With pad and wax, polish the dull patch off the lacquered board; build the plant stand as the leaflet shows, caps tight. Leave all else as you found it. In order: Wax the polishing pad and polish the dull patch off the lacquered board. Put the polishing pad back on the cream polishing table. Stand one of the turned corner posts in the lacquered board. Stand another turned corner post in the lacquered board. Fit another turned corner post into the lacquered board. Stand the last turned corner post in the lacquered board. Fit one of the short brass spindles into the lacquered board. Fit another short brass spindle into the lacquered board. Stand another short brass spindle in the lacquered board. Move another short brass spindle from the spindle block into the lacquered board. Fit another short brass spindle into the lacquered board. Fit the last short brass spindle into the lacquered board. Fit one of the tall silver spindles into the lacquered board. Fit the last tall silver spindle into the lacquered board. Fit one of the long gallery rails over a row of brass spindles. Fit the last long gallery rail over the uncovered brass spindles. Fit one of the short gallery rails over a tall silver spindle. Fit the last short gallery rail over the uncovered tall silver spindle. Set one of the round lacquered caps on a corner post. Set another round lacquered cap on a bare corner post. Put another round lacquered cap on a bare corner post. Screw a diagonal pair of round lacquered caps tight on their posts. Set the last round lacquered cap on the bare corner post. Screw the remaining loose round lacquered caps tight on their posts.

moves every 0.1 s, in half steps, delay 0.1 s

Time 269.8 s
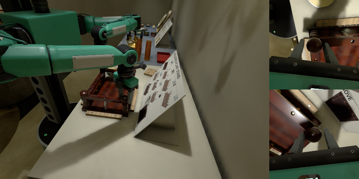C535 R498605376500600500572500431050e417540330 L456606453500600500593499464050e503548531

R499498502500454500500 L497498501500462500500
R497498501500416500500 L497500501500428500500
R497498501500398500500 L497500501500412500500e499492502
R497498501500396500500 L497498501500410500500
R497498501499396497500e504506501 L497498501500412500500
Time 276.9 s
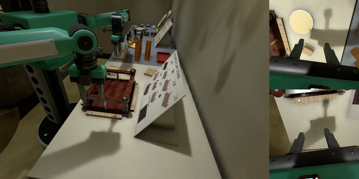C535 R468585352501600500600499497053e383537313 L477596497500600499529501596053e481546587

R499498502 L541502588500466500500
L540504586502470501500
L538506581503476499500
L533508569501486498500
L525510555500492500500
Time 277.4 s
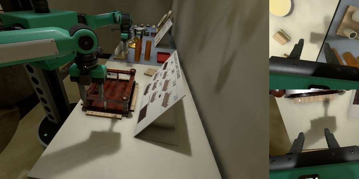C535 R468585352500600499600500497053e383537313 L488597520500600499502501600053e461552606

L514506532
L503502510
hold
hold
hold
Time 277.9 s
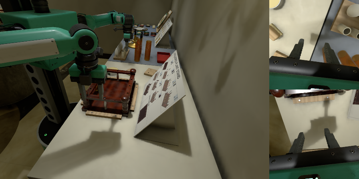C535 R468585352500600499600500497053e383537313 L491599526500600499500501600053e455554610

hold
R498498499
R497498497 L496498499
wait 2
L498498499
hold
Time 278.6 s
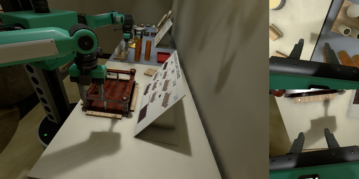C535 R468585352500600499600500497053e383537313 L491599525500600500500500600053e455554610

hold
hold
hold
hold
hold
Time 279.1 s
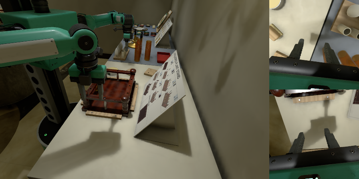C535 R468585352500600499600500497053e383537313 L491599525500600500500500600053e455554610

done
